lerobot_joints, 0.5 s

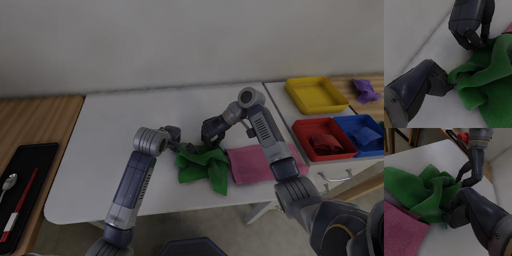R joints 26 38 -37 73 61 -98 -77, 486 -119 777, 0 3 -100, -9 100 3, 0, tips 16 32 123, 22 47 125, 3 46 125, -13 47 122, -28 49 109. L joints -22 16 -3 98 -3 -76 5, 487 20 777, 2 -1 -100, -94 34 -2, 0, tips 15 -38 125, 21 -51 126, 3 -50 126, -12 -47 122, -28 -49 110. Torso joints 516. Base. Head -6 52. Camera 108 -8 1370, 62 -6 -78, -10 -100 0
{"right_j1.pos": 25.6, "right_j2.pos": 37.9, "right_j3.pos": -36.5, "right_j4.pos": 73.3, "right_j5.pos": 60.9, "right_j6.pos": -97.7, "right_j7.pos": -76.8, "right_grip.pos": 0, "right_thumb_x.pos": 16.0, "right_thumb_y.pos": 32.0, "right_thumb_z.pos": 123.4, "right_index_x.pos": 21.8, "right_index_y.pos": 47.0, "right_index_z.pos": 124.6, "right_middle_x.pos": 2.7, "right_middle_y.pos": 45.5, "right_middle_z.pos": 124.6, "right_ring_x.pos": -12.8, "right_ring_y.pos": 46.5, "right_ring_z.pos": 121.8, "right_little_x.pos": -27.9, "right_little_y.pos": 49.1, "right_little_z.pos": 109.4, "left_j1.pos": -22.2, "left_j2.pos": 15.7, "left_j3.pos": -2.7, "left_j4.pos": 98.3, "left_j5.pos": -2.6, "left_j6.pos": -75.6, "left_j7.pos": 5.0, "left_grip.pos": 0, "left_thumb_x.pos": 15.0, "left_thumb_y.pos": -38.0, "left_thumb_z.pos": 124.7, "left_index_x.pos": 21.0, "left_index_y.pos": -50.8, "left_index_z.pos": 125.8, "left_middle_x.pos": 3.2, "left_middle_y.pos": -50.4, "left_middle_z.pos": 125.5, "left_ring_x.pos": -12.3, "left_ring_y.pos": -46.9, "left_ring_z.pos": 121.6, "left_little_x.pos": -28.0, "left_little_y.pos": -49.2, "left_little_z.pos": 109.7, "t1.pos": 515.6, "forward.pos": 0.0, "left.pos": 0.0, "turn_left.pos": 0.0, "pan.pos": -5.6, "tilt.pos": 51.5}

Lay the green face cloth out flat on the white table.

{"right_j1.pos": 26.1, "right_j2.pos": 37.7, "right_j3.pos": -34.8, "right_j4.pos": 79.1, "right_j5.pos": 61.5, "right_j6.pos": -99.4, "right_j7.pos": -70.8, "right_grip.pos": 0, "right_thumb_x.pos": 19.1, "right_thumb_y.pos": 65.1, "right_thumb_z.pos": 108.8, "right_index_x.pos": 18.1, "right_index_y.pos": 29.0, "right_index_z.pos": 115.1, "right_middle_x.pos": 5.6, "right_middle_y.pos": 37.5, "right_middle_z.pos": 120.2, "right_ring_x.pos": -12.8, "right_ring_y.pos": 46.4, "right_ring_z.pos": 121.8, "right_little_x.pos": -27.8, "right_little_y.pos": 49.1, "right_little_z.pos": 109.4, "left_j1.pos": -20.6, "left_j2.pos": 16.7, "left_j3.pos": -2.3, "left_j4.pos": 102.9, "left_j5.pos": 0.7, "left_j6.pos": -80.1, "left_j7.pos": -0.5, "left_grip.pos": 0, "left_thumb_x.pos": 19.5, "left_thumb_y.pos": -74.6, "left_thumb_z.pos": 105.4, "left_index_x.pos": 18.7, "left_index_y.pos": -28.2, "left_index_z.pos": 115.0, "left_middle_x.pos": 4.8, "left_middle_y.pos": -40.0, "left_middle_z.pos": 119.8, "left_ring_x.pos": -12.3, "left_ring_y.pos": -47.3, "left_ring_z.pos": 121.6, "left_little_x.pos": -27.8, "left_little_y.pos": -50.0, "left_little_z.pos": 109.6, "t1.pos": 515.5, "forward.pos": 0.0, "left.pos": -0.2, "turn_left.pos": 0.0, "pan.pos": -5.6, "tilt.pos": 51.5}
